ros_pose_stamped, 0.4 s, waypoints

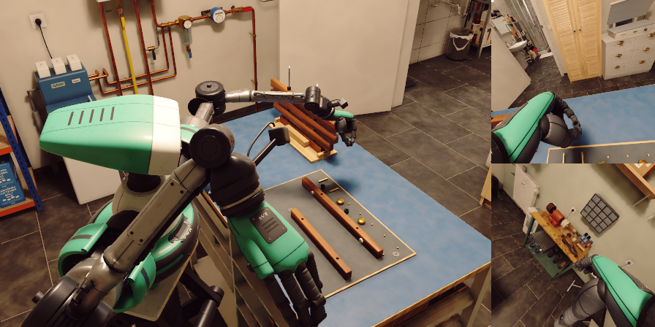R 431 -321 594, 0 0 -100, 88 -48 0, 96, tips 15 -12 123, 21 106 124, 4 106 125, -13 107 122, -28 104 102. L 437 633 230, 33 -18 -93, -48 -88 -1, 3, tips 16 -34 124, 15 -60 126, 7 -44 65, -10 -42 57, -22 -41 52. Base. Camera 523 -715 1096, -27 77 -58, 95 30 -5
right_pose: {position: {x: 0.4305, y: -0.3213, z: 0.5939}, orientation: {x: -0.860, y: -0.510, z: 0.000, w: 0.002}}
right_gripper: {position: 0.0960}
right_thumb: {thumb_x: 0.0150, thumb_y: -0.0120, thumb_z: 0.1231}
right_index: {index_x: 0.0211, index_y: 0.1056, index_z: 0.1242}
right_middle: {middle_x: 0.0040, middle_y: 0.1063, middle_z: 0.1253}
right_ring: {ring_x: -0.0125, ring_y: 0.1067, ring_z: 0.1216}
right_little: {little_x: -0.0281, little_y: 0.1044, little_z: 0.1022}
left_pose: {position: {x: 0.4371, y: 0.6327, z: 0.2296}, orientation: {x: 0.950, y: -0.246, z: 0.185, w: 0.045}}
left_gripper: {position: 0.0029}
left_thumb: {thumb_x: 0.0156, thumb_y: -0.0343, thumb_z: 0.1244}
left_index: {index_x: 0.0155, index_y: -0.0601, index_z: 0.1257}
left_middle: {middle_x: 0.0067, middle_y: -0.0443, middle_z: 0.0647}
left_ring: {ring_x: -0.0099, ring_y: -0.0418, ring_z: 0.0574}
left_little: {little_x: -0.0217, little_y: -0.0411, little_z: 0.0521}
base: {forward: 0.0000, left: 0.0000, turn_left: 0.000}

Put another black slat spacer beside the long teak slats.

right_pose: {position: {x: 0.4301, y: -0.3206, z: 0.5941}, orientation: {x: -0.860, y: -0.510, z: 0.000, w: 0.003}}
left_pose: {position: {x: 0.3722, y: 0.7068, z: 0.2796}, orientation: {x: 0.976, y: -0.109, z: 0.190, w: 0.019}}
left_gripper: {position: 0.0000}
left_thumb: {thumb_x: 0.0156, thumb_y: -0.0423, thumb_z: 0.1223}
left_index: {index_x: 0.0174, index_y: -0.0515, index_z: 0.1226}
left_middle: {middle_x: 0.0066, middle_y: -0.0443, middle_z: 0.0645}
left_ring: {ring_x: -0.0099, ring_y: -0.0428, ring_z: 0.0573}
left_little: {little_x: -0.0209, little_y: -0.0403, little_z: 0.0526}
base: {forward: 0.0002, left: -0.0002, turn_left: 0.000}
